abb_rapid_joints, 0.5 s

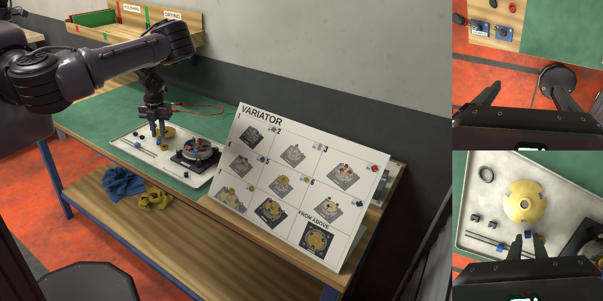R joints 98 23 -117 92 -66 7 -44, 491 -102 50, 0 0 -100, 38 -93 0, 22. L joints 8 129 -9 114 -74 36 113, 360 453 281, 0 0 -100, 0 -100 0, 110. Torso joints 717. Base. Camera -254 -843 661, 71 43 -56, 52 -86 0
T_ROB_R: MoveAbsJ [98.0,23.4,-117.0,91.5,-66.0,6.7,-44.5], vmax, fine, tool0;
T_ROB_R: g_MoveTo 21.9;
T_ROB_L: MoveAbsJ [8.3,129.1,-9.0,113.6,-73.6,35.5,112.8], vmax, fine, tool0;
T_ROB_L: g_MoveTo 110.0;
Set_torso [717.4];
Set_base [0.0,0.0,0.0];

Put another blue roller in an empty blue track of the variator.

T_ROB_R: MoveAbsJ [95.5,22.6,-118.0,89.9,-64.3,5.1,-44.6], vmax, fine, tool0;
Set_base [0.0,0.1,0.0];
